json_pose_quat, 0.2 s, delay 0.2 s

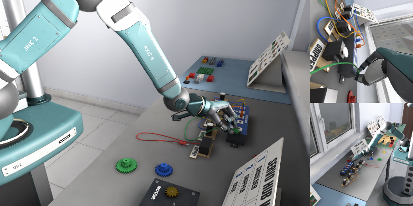R 540 460 60, 66 11 -74, 21 92 33, 1, tips 16 36 124, 16 59 126, 7 44 65. Base. Camera 636 -205 452, -46 77 -44, 86 52 1
{"arm": {"position": [0.540, 0.460, 0.060], "rotation": [0.340, 0.157, 0.919, 0.120], "gripper": 0.001, "thumb": [0.016, 0.036, 0.124], "index": [0.016, 0.059, 0.126], "middle": [0.007, 0.044, 0.065]}, "base": [0.000, 0.000, 0.000]}

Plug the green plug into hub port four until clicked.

{"arm": {"position": [0.517, 0.483, 0.070], "rotation": [0.257, 0.060, 0.964, -0.035], "gripper": 0.000, "thumb": [0.016, 0.044, 0.121], "index": [0.017, 0.050, 0.123], "middle": [0.007, 0.044, 0.064]}}
